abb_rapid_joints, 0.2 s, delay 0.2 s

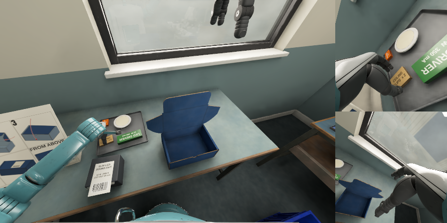R joints 143 31 -81 101 -79 102 -108, 397 -108 544, 0 0 -100, 100 0 0, 96, tips 15 -12 123, 21 106 124, 4 106 125. L joints 21 42 -30 113 7 -92 56, 456 343 42, -9 17 -98, -90 -44 0, 59, tips 16 -11 124, 21 -84 125, 4 -86 125. Torso joints 340. Base. Head 0 46. Camera 137 0 577, 69 0 -72, 0 -100 0
T_ROB_R: MoveAbsJ [142.6,31.0,-81.4,100.8,-79.0,101.7,-108.5], vmax, fine, tool0;
T_ROB_R: g_MoveTo 96.0;
T_ROB_R: Set_thumb [15.0,-12.0,123.1];
T_ROB_R: Set_index [21.2,105.6,124.2];
T_ROB_R: Set_middle [4.0,106.3,125.3];
T_ROB_L: MoveAbsJ [21.2,41.6,-29.7,113.2,7.2,-92.4,55.6], vmax, fine, tool0;
T_ROB_L: g_MoveTo 59.3;
T_ROB_L: Set_thumb [15.6,-10.7,124.3];
T_ROB_L: Set_index [20.9,-84.2,125.1];
T_ROB_L: Set_middle [4.2,-85.8,125.3];
Set_torso [340.2];
Set_base [0.0,0.0,0.0];
Set_head [0.0,46.1];

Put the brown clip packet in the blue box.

T_ROB_R: MoveAbsJ [142.5,30.9,-81.4,100.6,-79.0,101.7,-108.5], vmax, fine, tool0;
T_ROB_L: MoveAbsJ [19.5,40.5,-30.7,109.6,4.9,-88.0,56.6], vmax, fine, tool0;
T_ROB_L: g_MoveTo 58.0;
T_ROB_L: Set_thumb [14.6,-10.7,124.3];
T_ROB_L: Set_index [21.0,-83.6,125.1];
T_ROB_L: Set_middle [4.2,-84.0,125.3];
